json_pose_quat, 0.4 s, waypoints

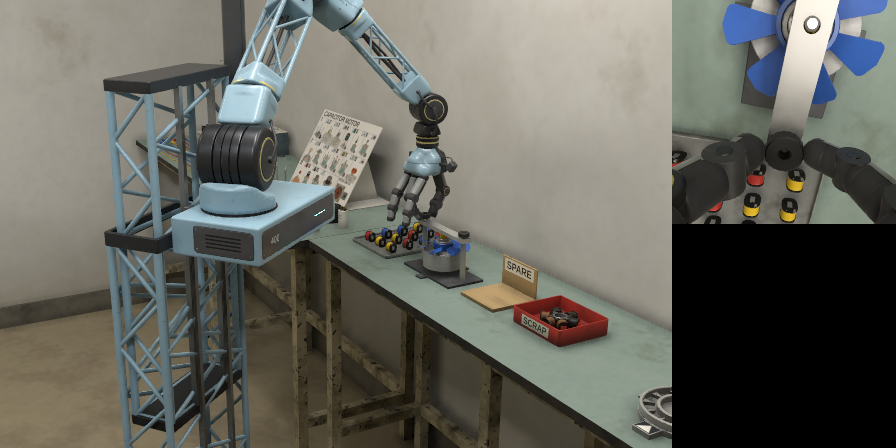R 267 609 149, 0 0 -100, -49 -87 0, 25, tips 0 -25 176, 30 94 176, 0 23 177, -30 94 176. Base. Camera 969 -1486 793, -40 87 -30, 91 42 -1
{"arm": {"position": [0.267, 0.609, 0.149], "rotation": [0.002, -0.967, 0.253, 0.000], "gripper": 0.025, "thumb": [0.000, -0.025, 0.176], "index": [0.030, 0.094, 0.176], "middle": [0.000, 0.023, 0.177], "ring": [-0.030, 0.094, 0.176]}, "base": [0.000, 0.000, 0.000]}

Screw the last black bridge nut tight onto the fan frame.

{"arm": {"position": [0.267, 0.609, 0.148], "rotation": [0.002, -0.999, -0.035, 0.000], "gripper": 0.033, "thumb": [0.000, -0.030, 0.176], "index": [0.030, 0.098, 0.174], "middle": [0.000, 0.027, 0.177], "ring": [-0.030, 0.098, 0.174]}}
